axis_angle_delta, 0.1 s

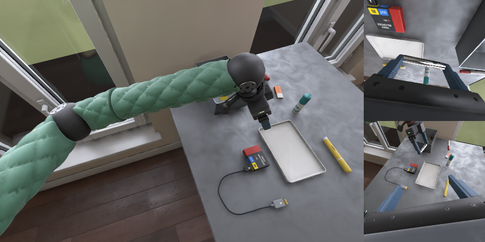R 610 -519 245, 53 62 -58, 83 -51 22, 110. L 813 -264 112, 19 -41 -89, 90 43 -1, 94. Camera 441 -154 604, 48 21 -85, 30 -95 -6

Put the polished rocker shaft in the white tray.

right position: 0.0 0.0 0.0; rotation: -0.21 -0.96 0.20 0.1
left position: -1.7 -5.0 -0.3; rotation: -0.04 -0.06 -1.00 5.5; gripper: 8.4
